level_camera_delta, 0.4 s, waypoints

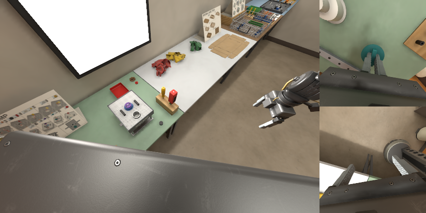R 489 466 233, 0 100 0, -21 0 -98, 110. L -560 709 10, 0 100 0, 90 0 -45, 11. Base. Camera 1594, 0 86 52, 100 0 0

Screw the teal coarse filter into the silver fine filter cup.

R501500500500500500500 L550398620500461500489 B500500500
